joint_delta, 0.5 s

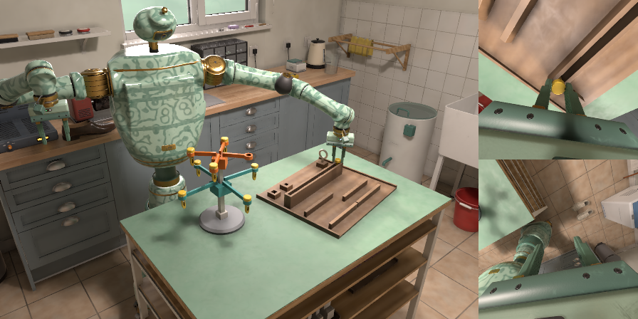R joints 98 81 -70 119 162 -146 98, 336 -394 368, -1 0 -100, 1 -100 0, 60. L joints 56 73 -70 45 118 -84 -41, 365 696 88, 0 0 -100, -58 -82 0, 25. Torso joints 430. Base. Camera 1648 -263 904, -83 32 -47, 36 93 -1

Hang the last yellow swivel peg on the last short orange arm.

R500500500500499500499500 L566571526638507377629475 B500500500
